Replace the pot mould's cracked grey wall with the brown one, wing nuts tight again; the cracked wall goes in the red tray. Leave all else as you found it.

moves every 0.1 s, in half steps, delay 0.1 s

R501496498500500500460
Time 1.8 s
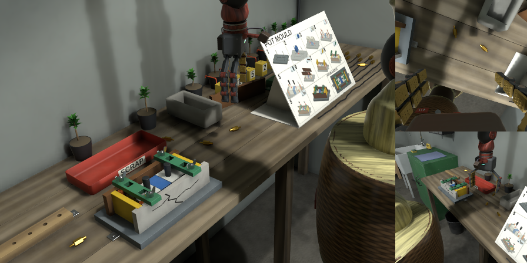C529 R520627537500600500534500594132e570482486

R488496484500504500460
R470496461500508500460
R449498436500512500500
R432496416500516500500
R423496405499518502460
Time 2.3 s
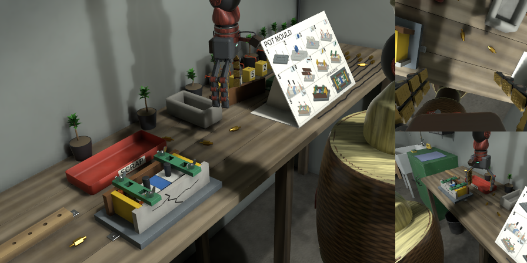C529 R510627526501600500542499591122e566482481

R420496401499520502460
R420496401499520502460
R419496403497520501460
R419496403497520503460
R421496406497520503460
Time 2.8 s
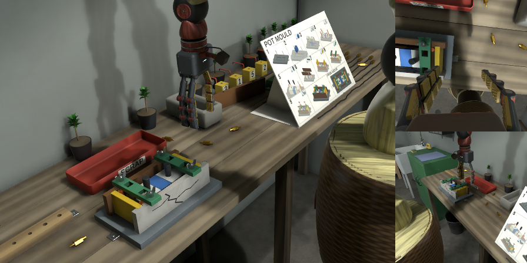C529 R487627499500600501559499581073e557484472

R430496415499516502460
R444496430497514501460
R464496455497510503460
R487496481497504503460
R501496498499500502460
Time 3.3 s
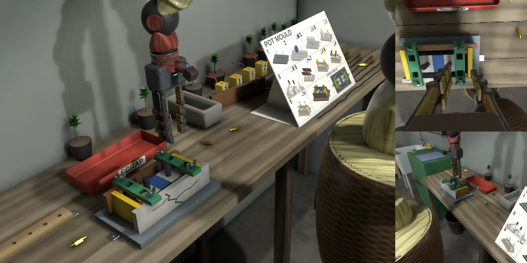C529 R476627486500600500566500575027e551486467

R503496503
hold
hold
hold
hold
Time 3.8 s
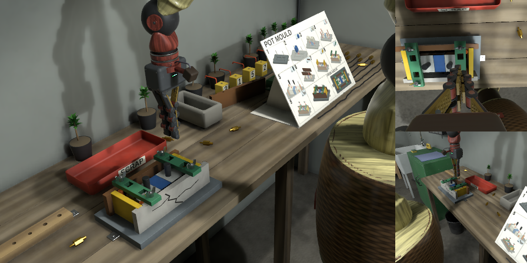C529 R476627486500600501566500575000e551486467

R505494504
hold
hold
hold
R512518495
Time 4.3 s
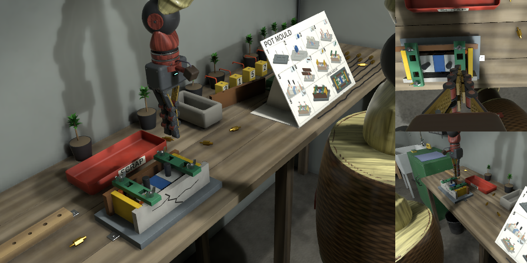C529 R476626487500600501566500575000e551486467

R520540490
R528556486
R525556487
R517552493
R508540494
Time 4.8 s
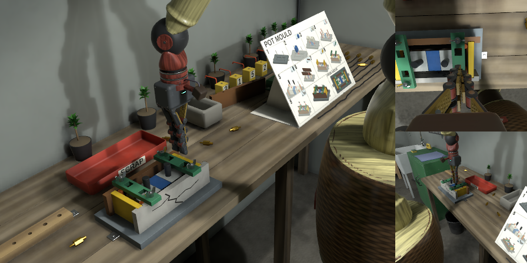C529 R481641483500600501566500575000e546490467

R498522479
R494504460
R502494448
R517494451
R540498458
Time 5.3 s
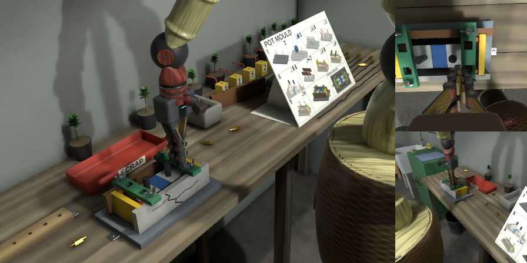C529 R482642473500600501566499575000e545491463

R548496473
R557498491
R555496511
R545498531
R526498544
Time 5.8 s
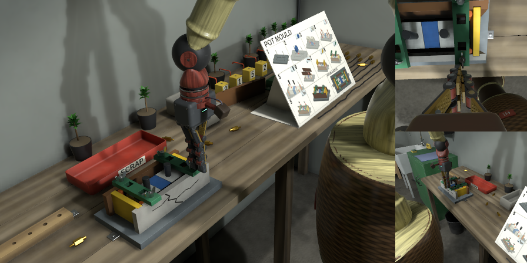C529 R493642473499600501566500575000e552487462

R500498548
R473498546
R458498541
R453496538
R455496517
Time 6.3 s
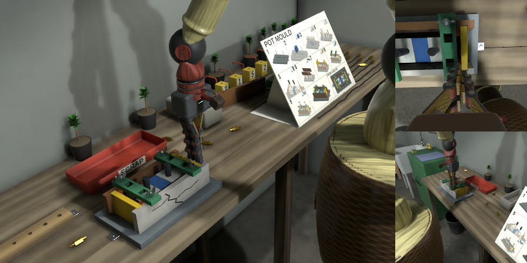C529 R486643485500600500566500575000e548490468

R458496493
R468496469
R481496454
R494496446
R514500442
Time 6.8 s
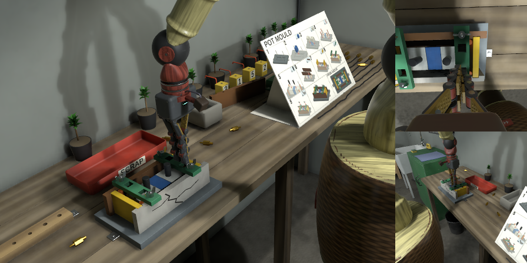C529 R480642477500600501566499575000e544491464

R539498456
R552496474
R558496495
R555496513
R542498532
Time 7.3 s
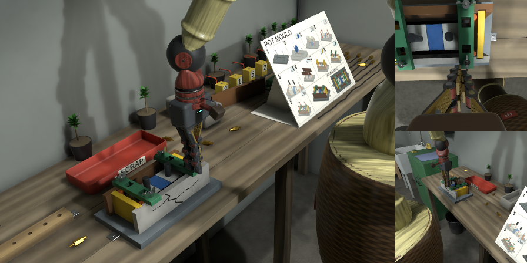C529 R492642471499600501566500575000e551488461

R524498543
R500498548
R471496545
R458498541
R453498536
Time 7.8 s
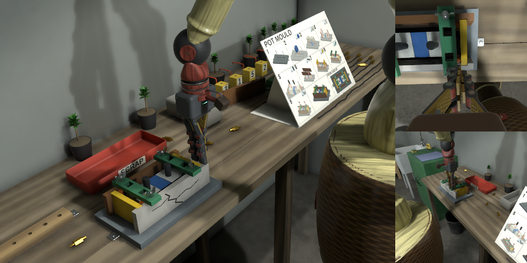C529 R488643483500600500566500575000e549489467

R457498516
R459494491
R468494467
R481498454
R491500463
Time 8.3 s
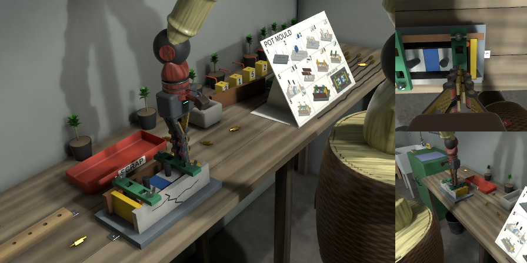C529 R480643478500600501566499575000e544492465

hold
hold
hold
R503496503
hold
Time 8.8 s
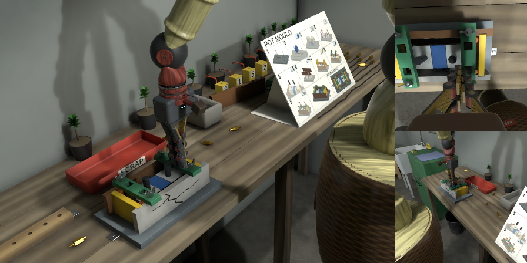C529 R479643477500600501566500575000e544492464

R509496492
R519496472
R533496462
R544496468
R553498483498500499500
R556496503
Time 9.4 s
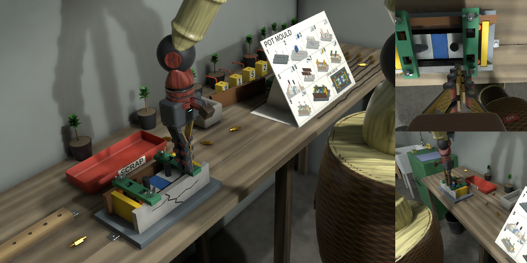C529 R487642470499600501566500575000e549489461

R549498524
R534498540
R510498547
R483498547
R462496542
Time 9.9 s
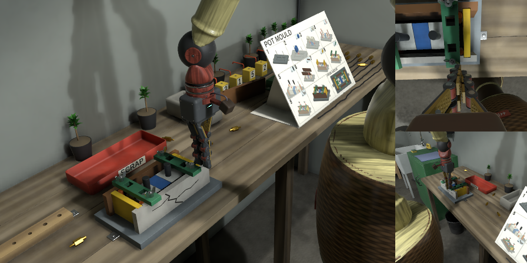C529 R494643478500600500566501575000e552488465

R453496542
R456498526
R458498501
R464496476
R474496456
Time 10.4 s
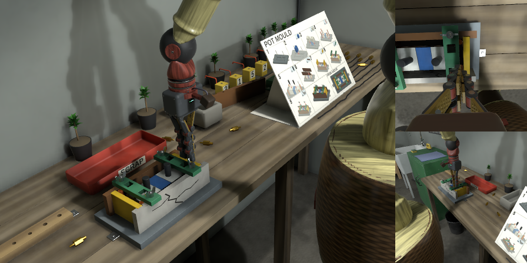C529 R482642483501600500566500575000e545491467

R490500445
R508500442
R533498454
R549494469
R558496489
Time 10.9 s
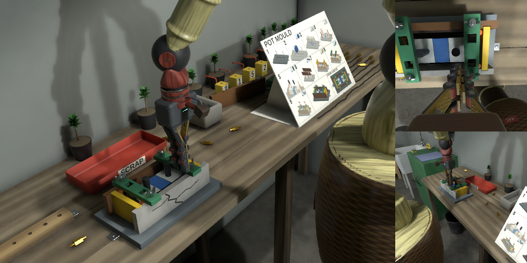C529 R484643471500600501566500575000e548489461

R556496507
R547498525
R530498539
R508498547
R481498547
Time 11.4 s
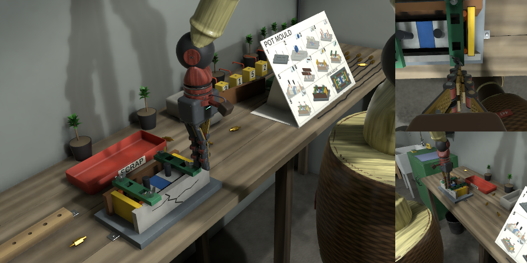C529 R494643477500600500566501575000e553487464

R462496542
R454496540
R454498525
R456498499
R464496474
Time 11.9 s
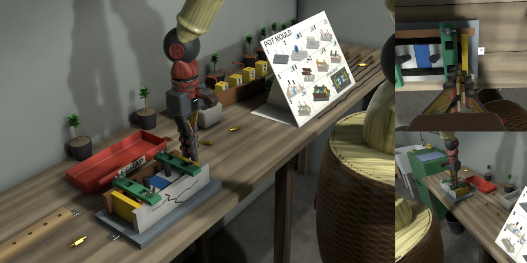C529 R484643485500600499566500575000e546491468

R475496454
R495500444
R518498443
R535496456
R548496473
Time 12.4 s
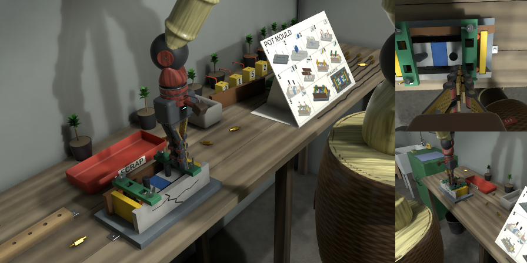C529 R483643472500600501566499575000e546490462

R541486490499500502526
R522470505
R500466521
R491480537
R491494537
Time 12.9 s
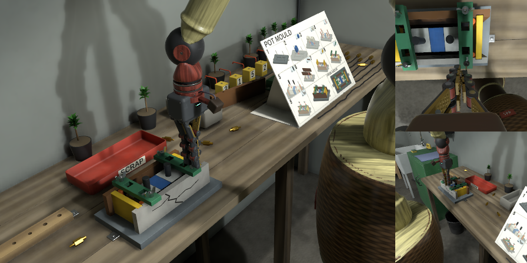C529 R487638474499600500566500575011e552487462

hold
R503496505
R504494499500500500500
hold
hold
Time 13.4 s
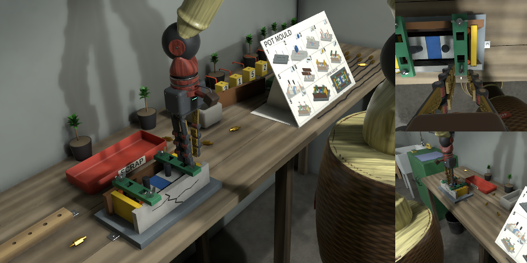C529 R486638477500600500566500575026e551487464

R501508503
R501518503
R504524501
R504520501
R504510501
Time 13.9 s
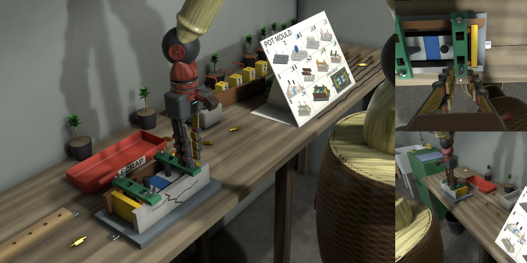C529 R486642477500600500566500575026e548489464

hold
hold
R502498501500500500474
R502498501
hold
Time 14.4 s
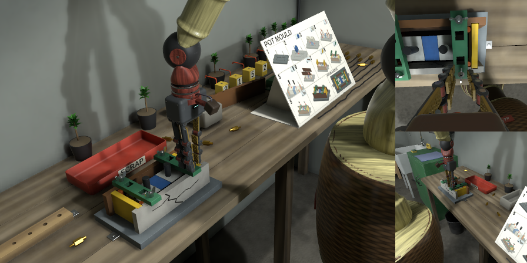C529 R486643477500600500566500575025e548490464

hold
hold
hold
hold
hold
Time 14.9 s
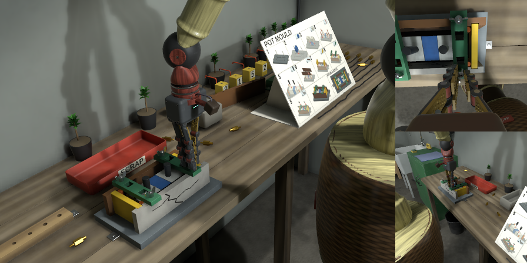C529 R486643477500600500566500575011e548490464

hold
hold
R502496501
R502490501
R502484501
R502486501
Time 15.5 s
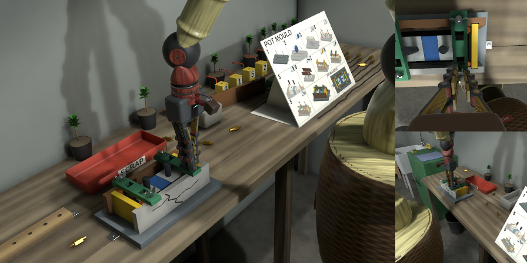C529 R486642477500600500566500575011e549489464

hold
R502496501
hold
R501492503
R500476506
R493458517
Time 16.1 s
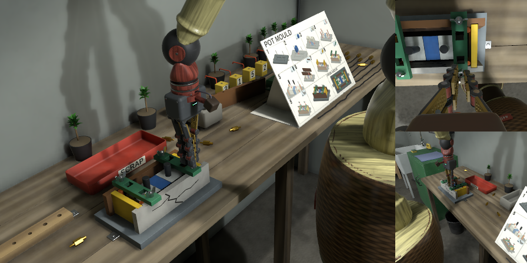C529 R486640477500600500566500575011e550488464

R475462545
R458480573
R448496591
R442498597
R445496596
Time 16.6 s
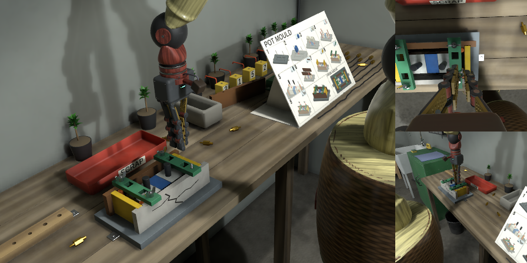C529 R477635492500600499566500575011e545491472

R446498592
R449510589
R454530580
R469562553
R488590526
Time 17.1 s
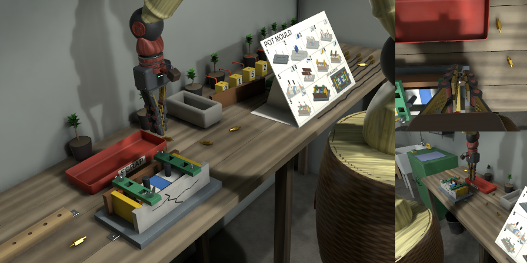C529 R463639515500600499566500575011e534502484

R501602504
R503592499
R504570495
R505550497
R503532499
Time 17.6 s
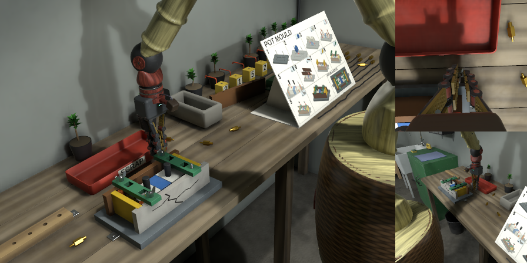C529 R462662517500600500566500575011e525515488

R503524499500500500515
R503512499
hold
hold
hold
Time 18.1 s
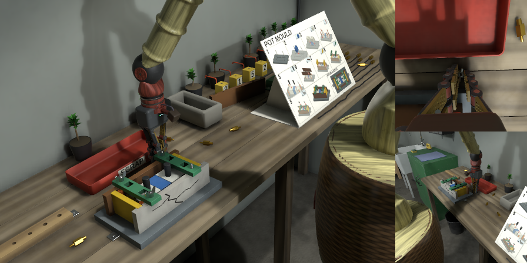C529 R462667517500600500566500575019e524517488

hold
hold
hold
hold
R502474501
R502448501499500502474
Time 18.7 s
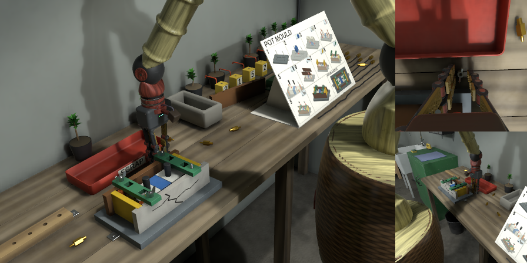C529 R462664517500600500566500575026e524516488

R500416500
R503400499
R501390496
R502394488501500498500
R500418460
